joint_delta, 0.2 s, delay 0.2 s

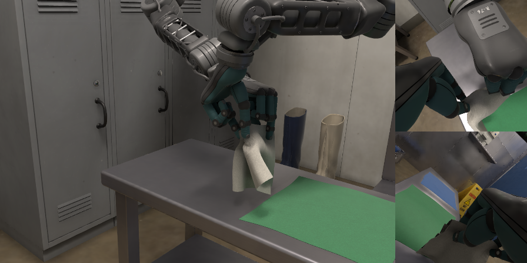R joints 50 -8 -86 56 82 -18 -45, 469 304 583, 20 39 -90, 5 91 41, 0, tips 16 38 125, 18 52 126, 6 45 63, -10 44 56. L joints 44 36 -46 74 66 -89 -67, 548 291 602, -7 41 -91, 3 91 41, 0, tips 15 -34 125, 17 -49 125, 6 -45 63, -10 -43 56. Torso joints 145. Camera 1155 685 831, -74 -60 -30, -64 77 2

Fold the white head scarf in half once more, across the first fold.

R484545498542498508491501t501520492i502480491m500499500r500500500 L501473469485492529519500t502479493i503517492m500500500r500501501
